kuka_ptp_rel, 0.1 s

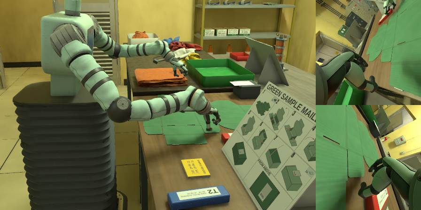R joints 38 34 -26 79 62 -55 -11, 612 -203 28, 28 -7 -96, 69 70 15, 22, tips 13 13 93, 14 59 91, 5 37 62. L joints 25 55 -17 102 76 -58 -1, 543 287 112, 28 0 -96, -73 64 -22, 20, tips 13 -16 90, 14 -62 92, 5 -37 62. Torso joints 253. Base. Camera 298 -1348 564, 6 93 -35, 100 -7 0

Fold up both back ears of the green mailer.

R: PTP_REL {A1 -0.03, A2 0.02, A3 0.00, A4 0.09, A5 -0.03, A6 -0.02, A7 0.06}
R: GRIP(19.0)
R: SET_index({index_x -0.4, index_y 1.0, index_z 0.2})
L: PTP_REL {A1 3.49, A2 -3.61, A3 -2.71, A4 -4.36, A5 -2.71, A6 -0.18, A7 -0.79}
L: GRIP(9.9)
L: SET_thumb({thumb_x 0.9, thumb_y -9.0, thumb_z -1.9})
L: SET_index({index_x 2.1, index_y 8.0, index_z -2.8})
L: SET_middle({middle_x -0.1, middle_y 0.0, middle_z -1.8})
